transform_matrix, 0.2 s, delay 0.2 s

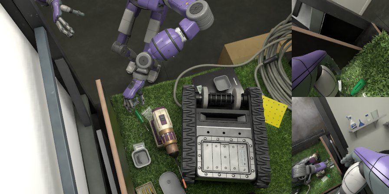R 429 -48 246, -11 88 -46, 97 19 13, 96, tips 15 -12 123, 21 106 124, 4 106 125, -13 107 122. L 615 340 75, 35 45 -82, -88 46 -13, 33, tips 15 -13 124, 16 -80 125, 6 -44 75, -10 -40 66. Camera 979 644 1242, -33 -22 -92, -46 89 -5
right matrix: -0.201 0.973 -0.109 0.429 0.438 0.189 0.879 -0.048 0.876 0.129 -0.464 0.246; gripper: 0.096; thumb: 0.015 -0.012 0.123; index: 0.021 0.106 0.124; middle: 0.004 0.106 0.125; ring: -0.013 0.107 0.122
left matrix: -0.315 -0.881 0.353 0.615 -0.767 0.456 0.452 0.340 -0.559 -0.128 -0.819 0.075; gripper: 0.033; thumb: 0.015 -0.013 0.124; index: 0.016 -0.080 0.125; middle: 0.006 -0.044 0.075; ring: -0.010 -0.040 0.066

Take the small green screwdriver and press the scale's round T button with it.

right matrix: -0.201 0.973 -0.111 0.429 0.437 0.190 0.879 -0.048 0.877 0.128 -0.463 0.246
left matrix: -0.399 -0.844 0.359 0.621 -0.664 0.536 0.521 0.343 -0.632 -0.031 -0.774 0.062; thumb: 0.015 -0.014 0.124; ring: -0.010 -0.041 0.066
